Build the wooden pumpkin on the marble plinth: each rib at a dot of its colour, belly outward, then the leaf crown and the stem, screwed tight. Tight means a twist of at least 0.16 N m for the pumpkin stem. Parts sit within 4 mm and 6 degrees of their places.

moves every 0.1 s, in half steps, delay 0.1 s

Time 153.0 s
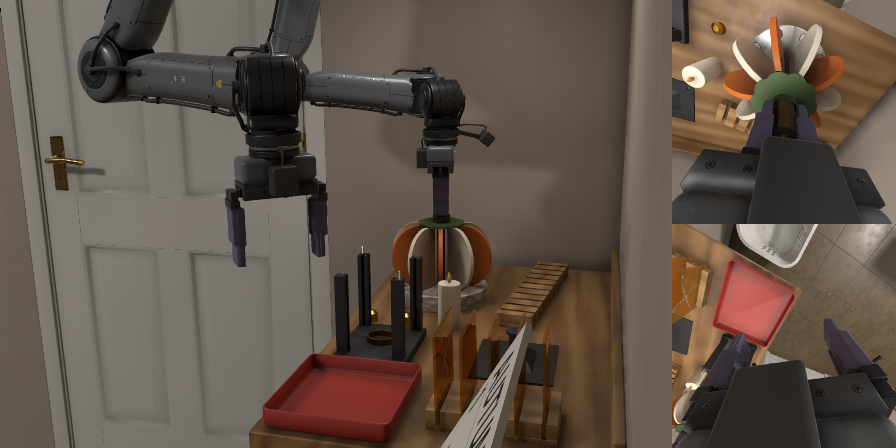C513 R478571492500600500406500465094e416512551 L546587623500600500519500598027e471523649

L500500500500504500500
hold
hold
hold
hold
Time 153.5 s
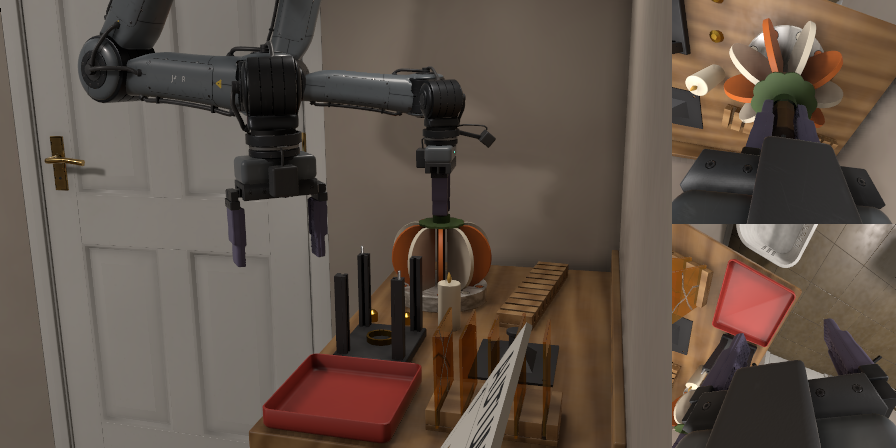C513 R478571492500600500406500465094e416512551 L546587623500600500525500597027e471523649

hold
hold
L500502500500500500523
hold
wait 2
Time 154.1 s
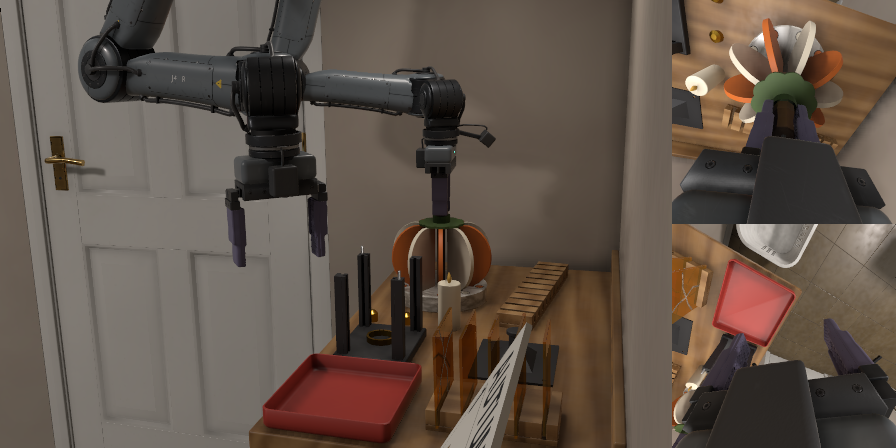C513 R478571493500600500406500465094e416512551 L546587623500600500525500597027e471523649

hold
hold
hold
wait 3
Le491498505
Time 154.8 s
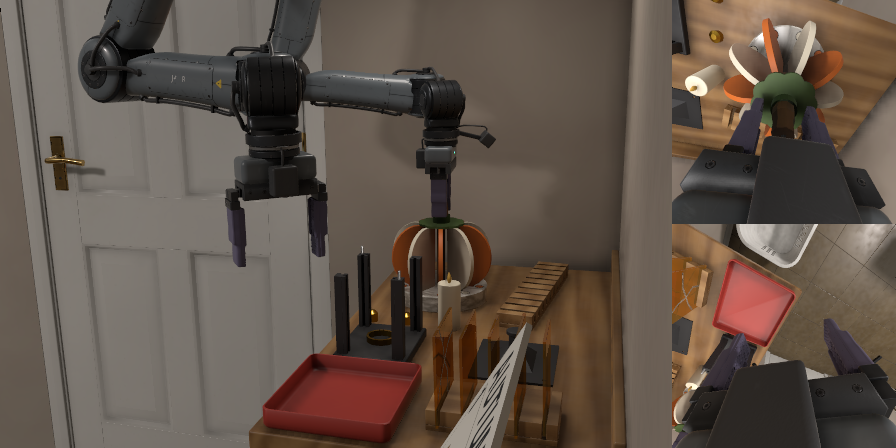C513 R478571492500600500406500465094e416512551 L546587623500600500525500597050e471523650

Le484496509
Le483494511
hold
Le485494514
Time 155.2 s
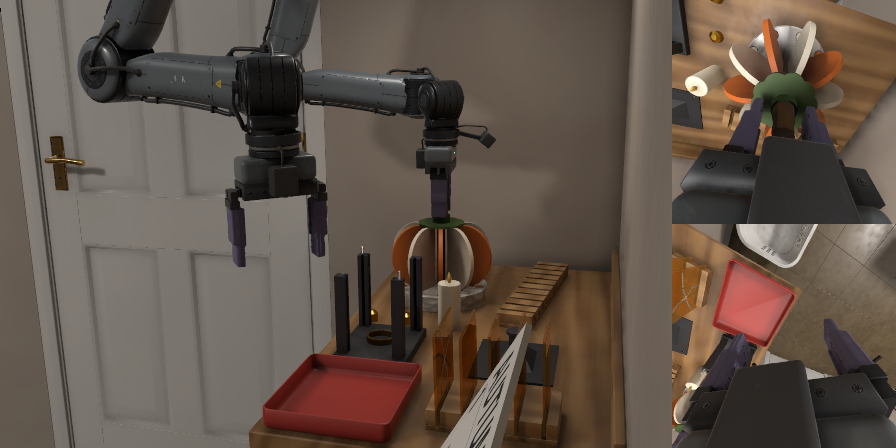C513 R478571492500600500406500465094e415512551 L546587623500600500525500597050e468522651

L500494500500496500500
L497482500500484500500
L501466499501470499500
L500452500500456500500e474492469
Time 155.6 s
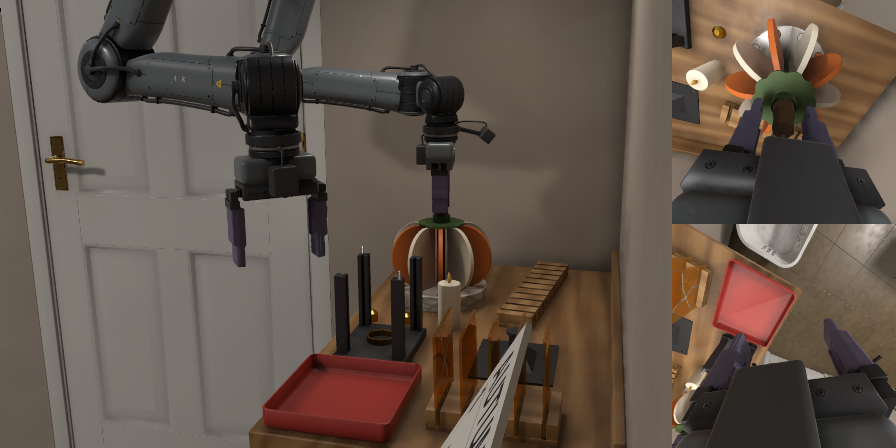C513 R478571492500600500406500465094e416512551 L546584623500600500516500599050e465521650

L494444503500448500500e467488467
L481440506500444500500e464484476
L473440512500444500500e458480492
L461448517500450500500e453474513
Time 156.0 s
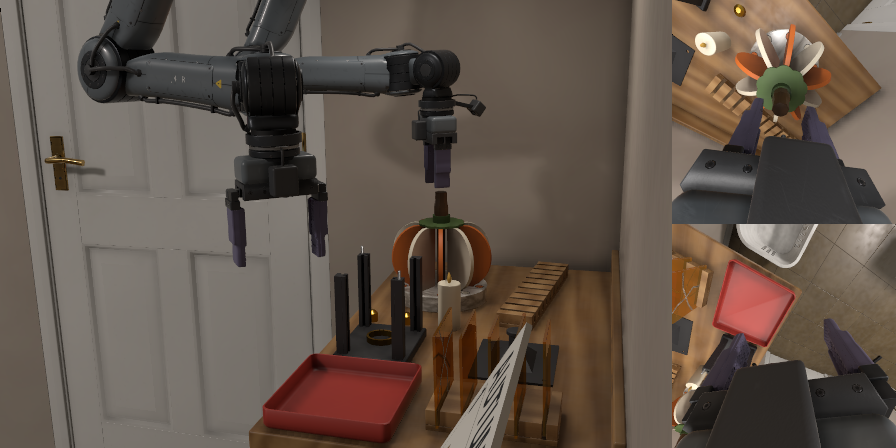C513 R478571492500600500406500465094e415512551 L543572624500600499476501597050e458518643

L458458519500460500500e454472523
L465468515500472500500e463476528
L477480510500482500500e478484526
L488492505e491492514
